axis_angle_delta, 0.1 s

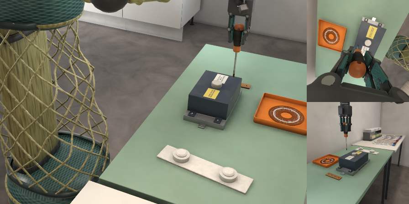R 833 -5 1110, 3 2 -100, -100 -1 -3, 30. Camera 1088 -1362 1701, -32 78 -54, 92 40 3

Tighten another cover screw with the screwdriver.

position: -0.1 3.5 -0.6; rotation: 0.05 -0.03 1.00 26.1; gripper: 2.1
